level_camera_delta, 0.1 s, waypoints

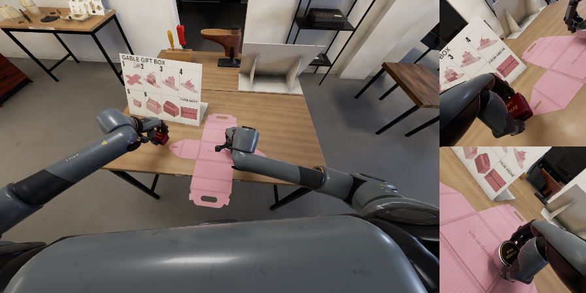R 52 568 363, 1 100 0, -14 0 99, 48, tips 17 15 124, 27 81 125, 6 77 124, -15 73 121. L -265 533 384, -1 100 0, -38 0 -93, 42, tips 17 -15 124, 26 -73 125, 6 -74 125, -15 -74 121. Base. Head -4 58. Camera 628, 0 85 53, 100 0 0

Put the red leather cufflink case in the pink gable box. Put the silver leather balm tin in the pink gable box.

R480532494500501500485t502519497i499486498m500494499r500500500 L538502484500487499486t503473495i499513497m500507498r500503499 B500500500 E500500
